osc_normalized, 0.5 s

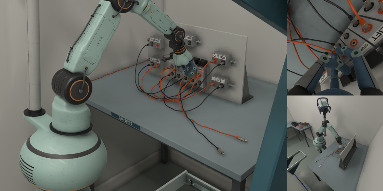R 596 -24 109, 41 3 -91, 91 7 41, 16, tips 0 28 100, 10 3 143, -9 2 143. Base. Camera -644 -1115 778, 59 68 -43, 74 -67 -4

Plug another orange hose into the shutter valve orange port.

[0.000, 0.000, 0.000, 0.000, 0.000, 0.000, 0.61, 0.000, 0.001, 0.000, 0.115, 0.045, 0.027, -0.120, 0.042, 0.028, 0.000, 0.000, 0.000]
